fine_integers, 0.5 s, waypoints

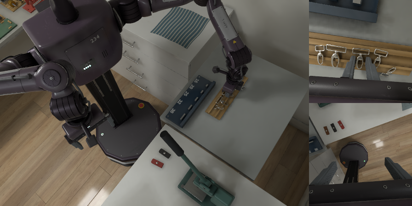R 415 -156 378, 0 0 -100, 0 -100 0, 110. L 478 445 26, 0 0 -100, -31 95 0, 23. Base. Camera 790 -106 1090, -42 20 -88, 61 79 -11
41479,-15573,37824,31400,-7,-21,11000,47776,44484,2600,4915,-31014,-21,2253,0,0,0

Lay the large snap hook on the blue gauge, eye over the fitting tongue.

41519,-15512,37807,31406,-5,-37,11000,47817,44474,2577,4946,-31018,-61,1536,15,-7,-5
